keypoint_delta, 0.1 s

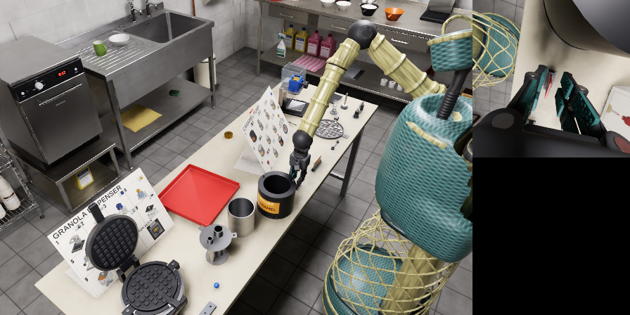R 275 1186 1211, 1 100 -1, -82 1 57, 27. Base. Camera 2077, -1 66 75, 100 1 0

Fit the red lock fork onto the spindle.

R500500500478501516522500485 B500500500
